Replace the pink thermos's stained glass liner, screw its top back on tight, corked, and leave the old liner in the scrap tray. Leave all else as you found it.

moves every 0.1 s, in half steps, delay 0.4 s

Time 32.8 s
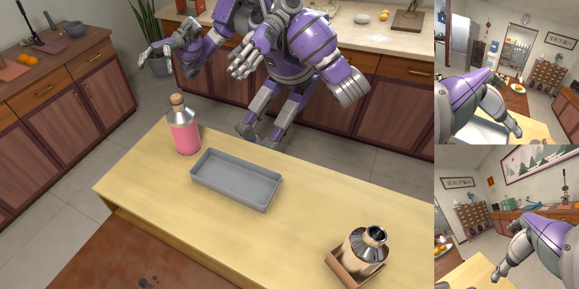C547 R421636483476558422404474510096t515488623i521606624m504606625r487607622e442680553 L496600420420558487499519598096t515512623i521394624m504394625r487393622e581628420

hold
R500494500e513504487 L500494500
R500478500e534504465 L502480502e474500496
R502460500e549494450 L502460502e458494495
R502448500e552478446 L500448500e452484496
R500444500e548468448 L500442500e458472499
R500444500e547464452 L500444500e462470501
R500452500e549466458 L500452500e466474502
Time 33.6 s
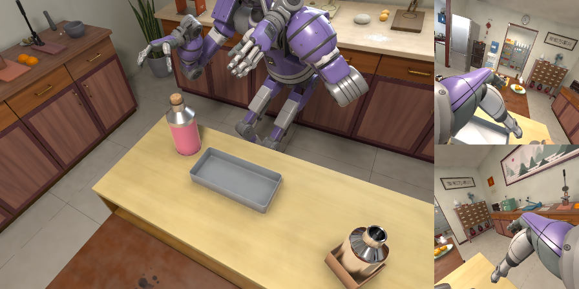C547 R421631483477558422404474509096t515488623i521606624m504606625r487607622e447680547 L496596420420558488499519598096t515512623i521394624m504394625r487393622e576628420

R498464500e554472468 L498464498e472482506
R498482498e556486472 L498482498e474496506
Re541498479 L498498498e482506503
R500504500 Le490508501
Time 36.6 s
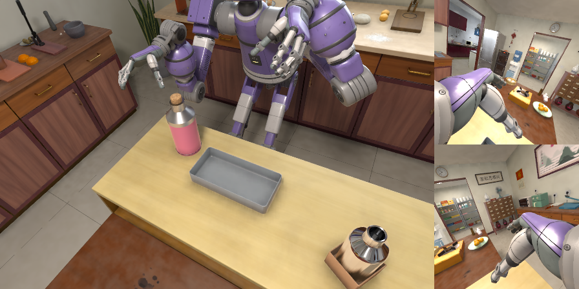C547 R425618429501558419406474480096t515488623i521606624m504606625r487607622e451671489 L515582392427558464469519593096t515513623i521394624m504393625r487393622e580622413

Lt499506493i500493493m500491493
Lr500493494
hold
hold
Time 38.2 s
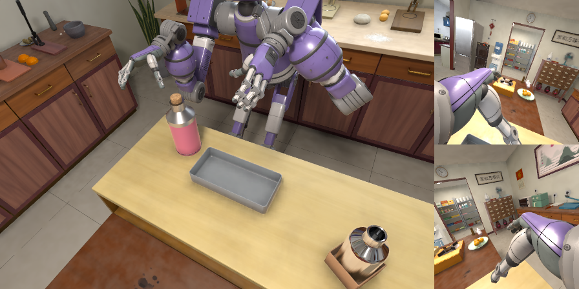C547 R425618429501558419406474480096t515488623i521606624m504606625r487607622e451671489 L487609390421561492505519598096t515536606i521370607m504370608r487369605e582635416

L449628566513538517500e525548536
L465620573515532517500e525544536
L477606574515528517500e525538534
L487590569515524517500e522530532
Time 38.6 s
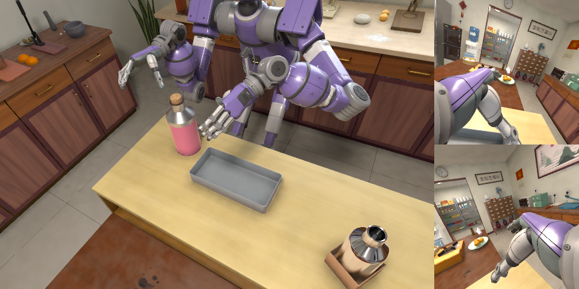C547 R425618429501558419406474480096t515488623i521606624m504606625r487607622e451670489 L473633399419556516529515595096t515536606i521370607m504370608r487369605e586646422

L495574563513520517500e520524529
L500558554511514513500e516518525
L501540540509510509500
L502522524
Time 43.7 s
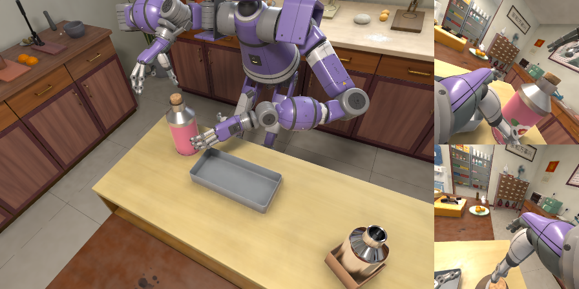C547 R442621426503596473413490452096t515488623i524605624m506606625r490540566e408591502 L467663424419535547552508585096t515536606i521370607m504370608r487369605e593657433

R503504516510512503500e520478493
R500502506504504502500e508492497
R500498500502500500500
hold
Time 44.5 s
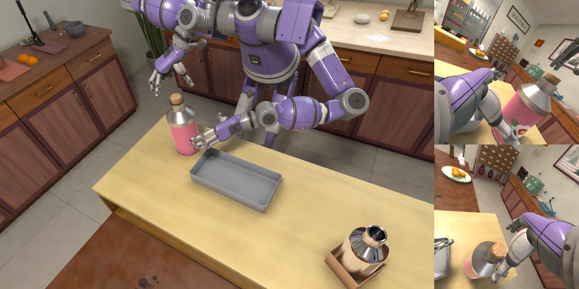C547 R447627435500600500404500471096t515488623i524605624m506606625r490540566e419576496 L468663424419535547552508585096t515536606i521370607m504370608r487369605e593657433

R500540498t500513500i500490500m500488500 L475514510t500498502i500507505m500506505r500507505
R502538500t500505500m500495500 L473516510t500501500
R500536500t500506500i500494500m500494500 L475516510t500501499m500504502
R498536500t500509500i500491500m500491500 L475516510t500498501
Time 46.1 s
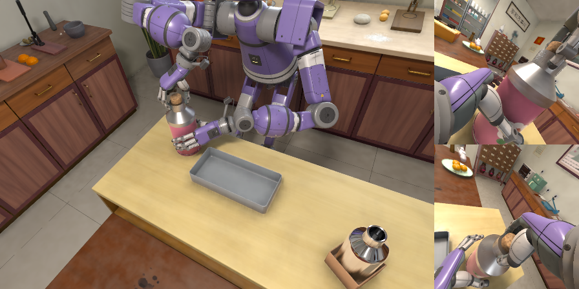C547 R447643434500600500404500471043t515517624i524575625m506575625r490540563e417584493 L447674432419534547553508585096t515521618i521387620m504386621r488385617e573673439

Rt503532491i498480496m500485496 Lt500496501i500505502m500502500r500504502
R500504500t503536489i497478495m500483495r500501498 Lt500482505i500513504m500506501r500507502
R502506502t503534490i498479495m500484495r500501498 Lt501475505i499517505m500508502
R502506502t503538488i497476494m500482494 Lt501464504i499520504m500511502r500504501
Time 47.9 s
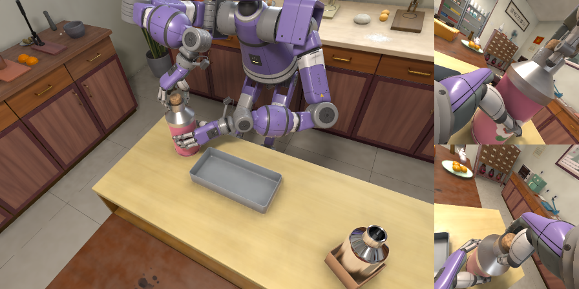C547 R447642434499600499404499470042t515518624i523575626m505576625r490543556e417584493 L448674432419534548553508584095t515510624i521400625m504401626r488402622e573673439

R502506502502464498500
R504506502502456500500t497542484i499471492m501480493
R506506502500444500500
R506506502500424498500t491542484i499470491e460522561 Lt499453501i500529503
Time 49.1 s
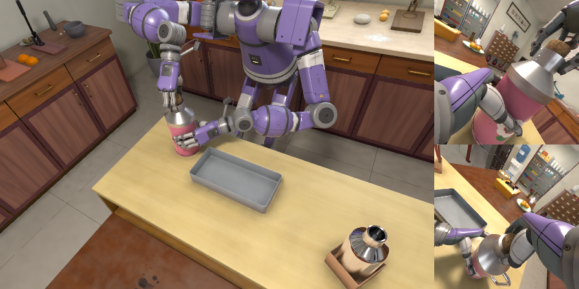C547 R447642434500600500494500400042t508519623i524575625m506577625r490543556e401594519 L448674432419534547552508585095t516510624i521399625m504401626r488402622e573673440

R500502500502394500500
R502502500502386500500t512543484
R502502500502380500500 Lt497454501i499530503
R504500500502380500500e545512400
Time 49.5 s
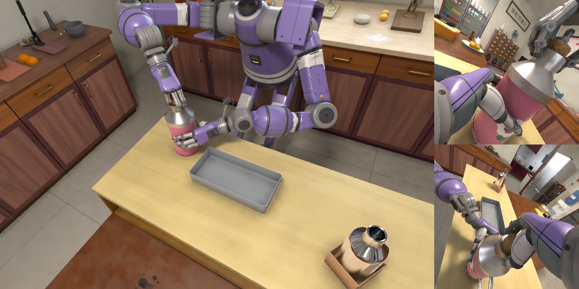C547 R447642434499600500559500420041t506518623i525573625m506576625r490543556e400601518 L448674432419534548553507585095t516510624i521399625m504401626r488402622e573673439

R504500502502380500500t509545483m500480493
R504500502502392500500
R504500502502432500500
Rt507546483m499482494
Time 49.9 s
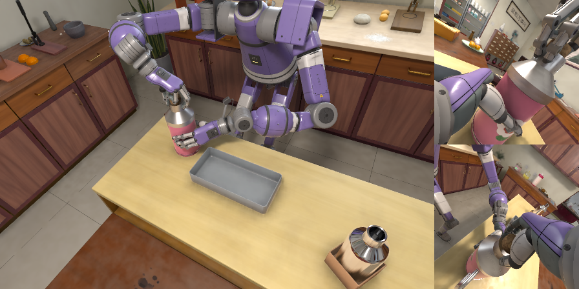C547 R446642434500600500599500486042t511516624i525573625m506574625r490543556e406606501 L448674432419534548553507585095t515510624i521399625m504401626r488402622e573673440

hold
hold
R500500498502502500500t504534491i497483496m500487496e502492498
R498500498502504500500t501510499i499495499m500496499
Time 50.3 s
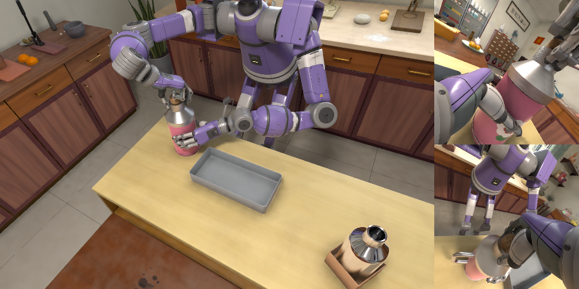C547 R447642434500600500589500545042t515516624i525573625m506573625r490543556e413607489 L448674432419534548553508585095t515510624i521399625m504401626r488402622e573673440

Rt500499500i500501500m500501500
Rt500499500m500501500
Rt500499500i500502500m500502500
R500500500500508500500t501499500i500502500m500502500
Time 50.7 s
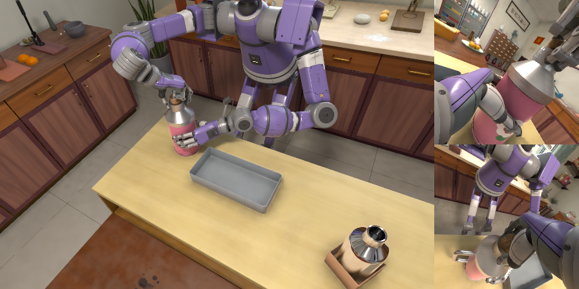C547 R447642434500600500589500545043t514515624i525573625m506573625r490543556e413606489 L448674432419534548553507585095t515510624i521399625m504401626r488402622e573673440

R500502500500546500500t501496499i500506500m500506500r500499502 Lt497455501i500531503
R500502500500588500500i500507500m500507500r500499505e453502570
R498500500500612500500t501498500i499505500m500505500r500499506
R498498500500618500500t500501501r500499505e451486600
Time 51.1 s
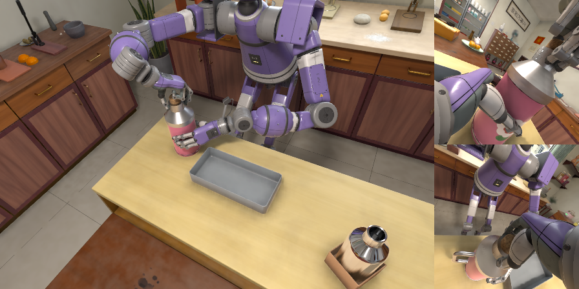C547 R447642434500600500590500544048t514512624i525575625m506575625r490543556e413606490 L448674432419534548553507585095t515510624i521399625m504401626r488402622e573673439

R498498500498620500500t500503501i499501500r500499505
R500500500498618498500r500499504
R500500500498610498500r500499503e483468571
R500498500498604498500
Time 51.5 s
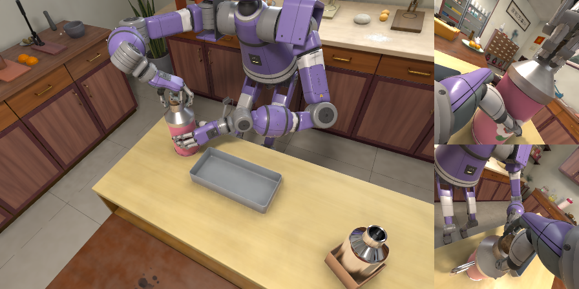C547 R447642434499600501597501475058t515508624i524581625m506582625r490541561e404605506 L448674432419534548553507585095t515510624i521399625m504401626r488402622e573673439

R500498500498600500500r500500501
R502498500500598500500
R500500500500600500500e510480477
R500500498500608500500
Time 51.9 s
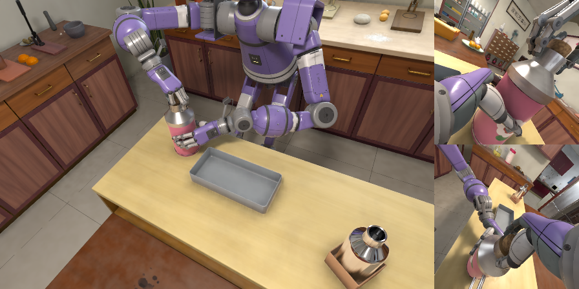C547 R446642434499600501552501414056t515511625i524582625m506582625r490540565e400599520 L448674432419534548553507585095t515510624i522399625m504401626r488402622e573673439

R500500498498616500500
R500500498498618500500
R500500498500616500500t500504500i500496500m500496500e553464408
R500500498500618500500t500509500i500491500m500491500e565462405
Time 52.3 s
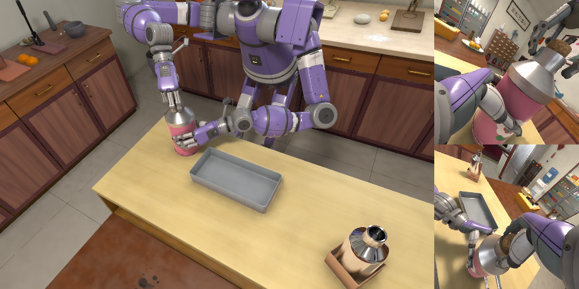C547 R447642434500600501494501400056t515511625i524582625m506582625r490540566e402594516 L448674432419534548553507585095t515510624i522399625m504401626r488402622e573673439

R500500500502604502500t500512500i500488500m500488500e567456423 Lt496456502i499532503m501510501
R500502502502564502500t500511500i500501500m500502500
R500502502502526502500t501503499i499499500m500498499
R500502504t502510498i499496499m500494498r500500497
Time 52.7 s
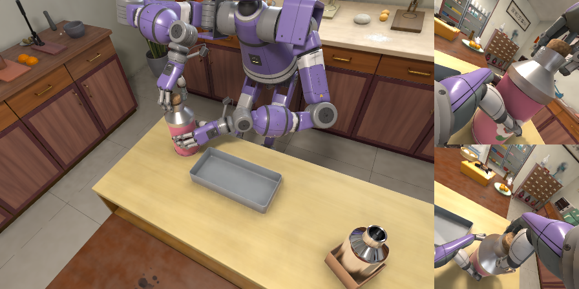C547 R447642434501600500423500437052t515513625i524580625m506581625r490540566e411587499 L448674432419534548553507585095t515510624i522399625m504401626r488402622e573673439

R498500502502488500500t502515497i499489499m500487497
R500500500502446498500t502516497i499489498r500500497
R500500500502404498500t501518496i499488498m500488497r500500497
R500500502500386498500r500500497
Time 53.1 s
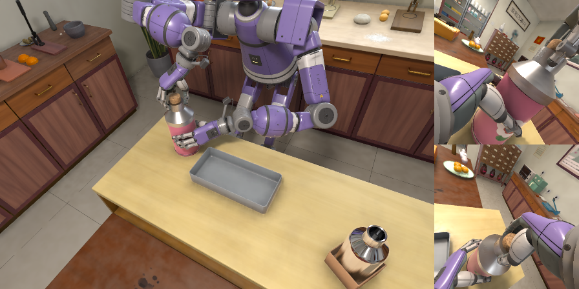C547 R447642434500600499404500470046t514518625i524578626m506580626r490540566e417583493 L448674432419534548553507584095t515511623i522399626m505401626r488402622e573673439

R502498502500382500500r500500497e443538592
R502498500500380500500t499519496i499490498r500500497
R502498500500382498500 Lt498456502m499509500
R500498500500388498500r500501497e474536556
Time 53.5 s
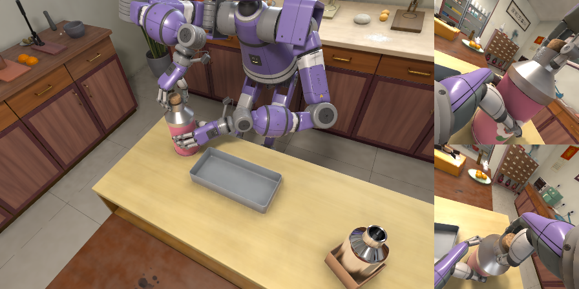C547 R446642434500600501426501433043t517518624i524576625m506577625r490540562e408587505 L448674432419534548553507585095t515511623i522400626m505401626r488402622e573673439

R500498500498396498500
R500498500498400498500
R500496498500402498500r500501499e499526484
R500496498500396500500
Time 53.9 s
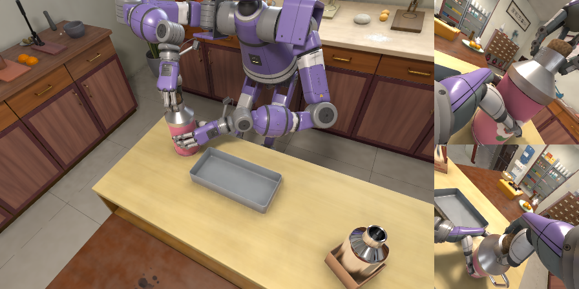C547 R447642434500600501498501400043t516518624i524576625m506577625r490541558e401595519 L448674432419534548553507585095t515511623i522400626m505401626r488402622e573673440

R502496498500390500500
R502496500500382500500e524522420
R502496500500380498500
R504494500500378500500e549506398
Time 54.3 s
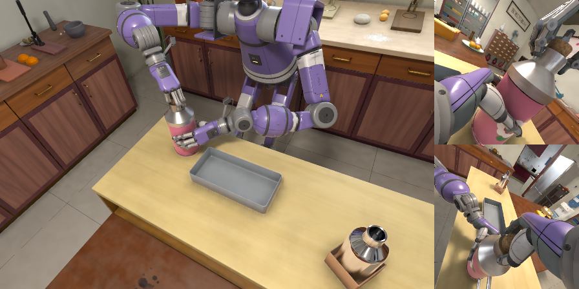C547 R446642434500600501563501422043t516518624i524576625m506577625r490542556e400601517 L448674432419534548553507585095t515510624i521399626m505401626r488402622e573673440

R504494500500380500500
R504494500500400500500
R504494502502444500500e533492455
R502496502t497520496m500491498r500501500
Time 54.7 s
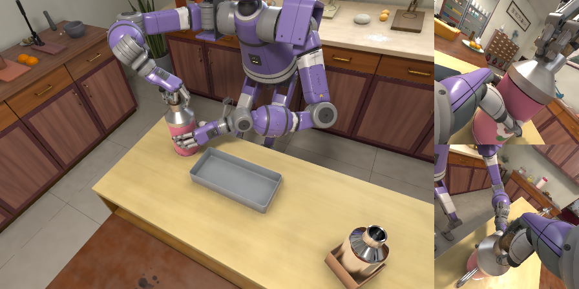C547 R446642434500600500600500491043t517517624i524575625m506576625r490542556e406605500 L448674432419534547553507585095t515510624i521399626m505401626r488402622e573673440

hold
hold
R500498502500502502500t499511498i499495499m500495498
R500502502t500501500i500499500m500499500r500499500
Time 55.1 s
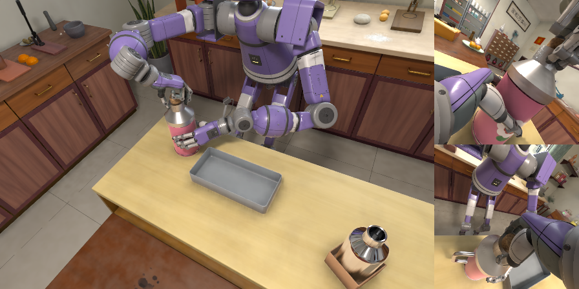C547 R446642434501600500589499545043t517517624i524575625m506576625r490542556e413605489 L448674432419534548553507585095t515511623i522399626m505401626r488402622e573673440

Rt501499500i500501500m500501500 Li499533502
R500500500502508500500t500499500i500502500m500502500
R500500500502546502500t500499500i500503500m500503500
R498502502502588502500t500499500i500503500m500503500e453502572
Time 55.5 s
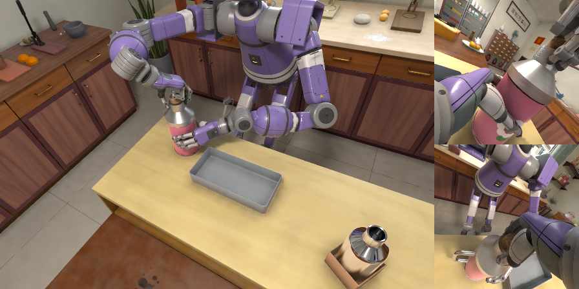C547 R446642434500600499590500544045t517516624i524575625m506576625r490543556e413605490 L448674432419534548553507585095t515511624i521399626m505401626r488402622e573673439

R498502502500612500500t499497500i500505500m500505500r500499503 Le502496498
R498500502500620500500t499498500r500499505 L500504500
R500500500500620500500i499503500m500502500r500500506
R500500502500616500500t499500500r500499506e474472586
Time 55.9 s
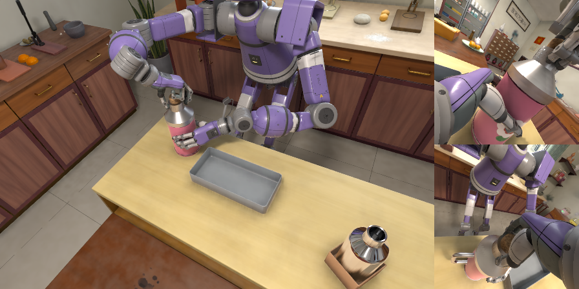C547 R446642434500600500597500526050t517513625i524578625m506578626r490542556e409605496 L448674432419534548553507585095t515511623i521400626m505401626r488402622e573673439

R500500502498612500500r500499505
R500498502498602500500
R500500500498600500500
R500500500500598498500r500500501e508460505
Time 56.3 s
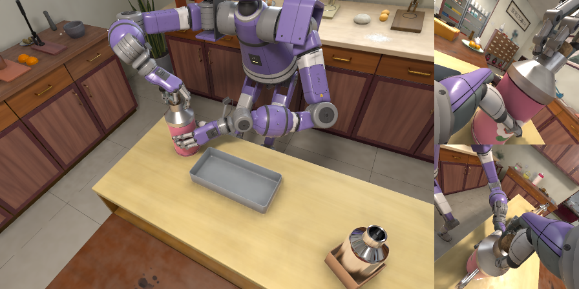C547 R446642434500600501584501446056t516511625i524582625m507582626r490541561e401602515 L448674432419534548553507585095t515511623i521400626m504401626r488402622e573673439

R500500500500598498500e513470481 Lt497457502
R500500498500608500500
R502500498500616500500
R502498498498618502500
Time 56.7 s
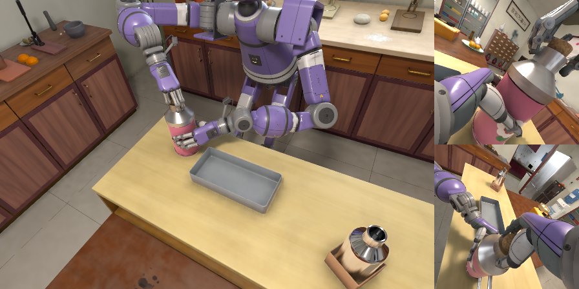C547 R446642434500600501528501404056t516511625i523582625m507582626r490540565e401594521 L448674432419534548553507585095t515511623i521400626m504401626r488402622e573673439

R500500498500618502500t499504500i500496500m500496500
R500502498500618502500t499509500i500491500m500490500e561472403
R500500500502604502500t500512500i500488500m500488500
R500500502502564502500t500511500i500492501m500498500
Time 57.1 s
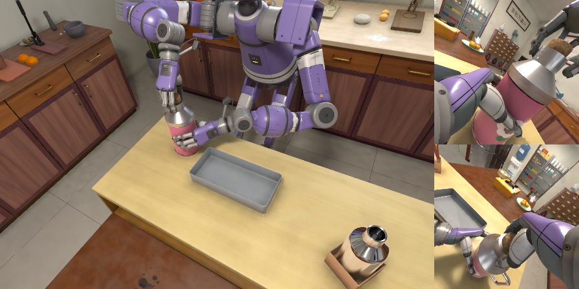C547 R446642434501600500454501411056t516511625i523582625m507582626r490540566e406588509 L448674432419534548553507585095t515511623i521400626m504401626r488402622e573673439

Rt503505499i499500500m499497498
Rt503512498i499497499m499494497r500500497
R500502502502486500500t504518496i498492498m499489497
R500500500502446500500i499491498r500500497e471502540
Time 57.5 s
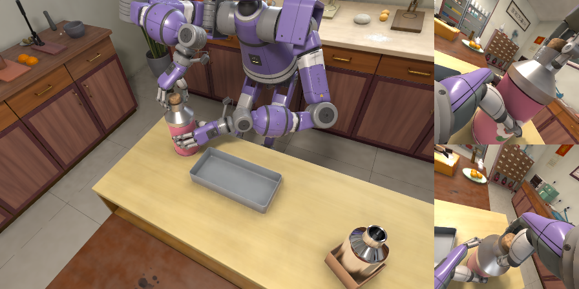C547 R446642434500600499405500469045t513516625i524576626m507577627r490540566e416584494 L448674432419534548553507585095t515511623i521400626m505402626r488402622e573672439

R500500500500406498500t502519496i499489498m500488497r500500497
R500498502500386498500t499519496r500500497e439526593
R502498500500382500500r500500497
R502498500500384500500
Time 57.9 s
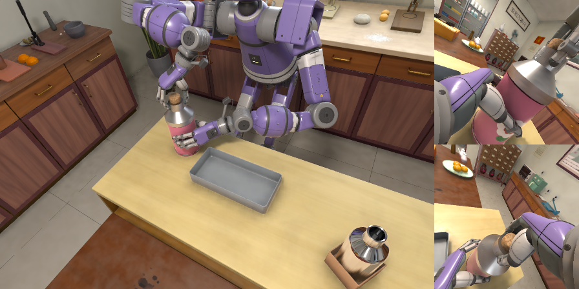C547 R446642434500600500407500464044t516518624i524577626m506576625r490540563e414585496 L448674432419534548553507584095t515511623i521400626m505402626r488402622e573672439

R502498500500388498500t498519496r500501497e467538571
R500498500500394498500
R500498500500396498500
R500498500500398500500r500501498
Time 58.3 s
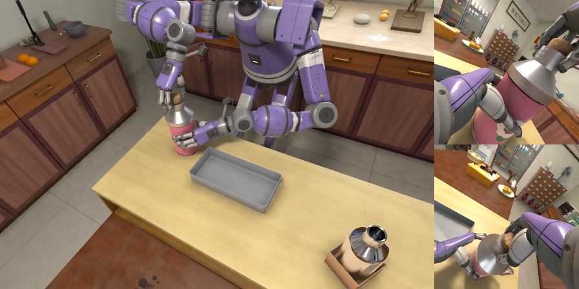C547 R446642434500600501460500408043t517518624i524577625m506576625r490540560e403592514 L448674432419534548553507585095t515511623i521400626m504402626r488402622e573672439

R500498500498402500500e497544480
R502496500500396500500
R500496500500390500500
R502496500500384500500
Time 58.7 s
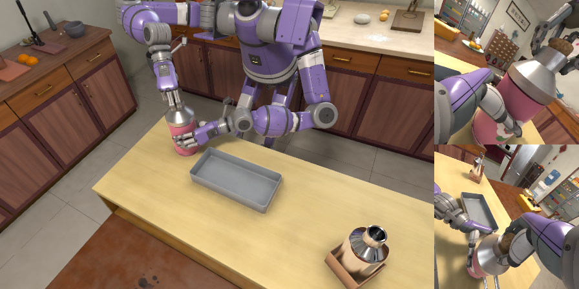C547 R446641434500600501539501408043t515517624i524576625m506576625r490542557e400598521 L448674432419534548553507585095t515511623i521401626m505402626r488402622e573673439

R502496500500380500500
R502496500500380500500e547502402
R502496500500380500500t499520496m501490498r499501500e557486402
R502494500500400500500
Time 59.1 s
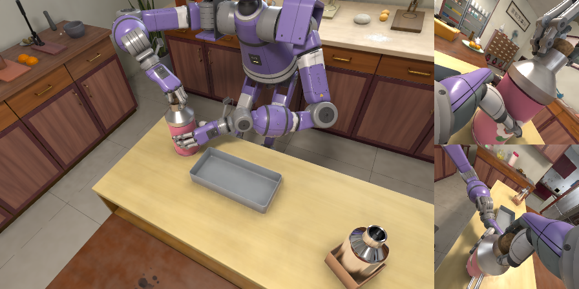C547 R446641434500600500587500450043t515517624i524576625m506576625r490542556e402607509 L448674432419534548553507585095t515511623i521401626m505402626r488402622e573672439

R502494502500440502500
R500496502500478502500
hold
hold
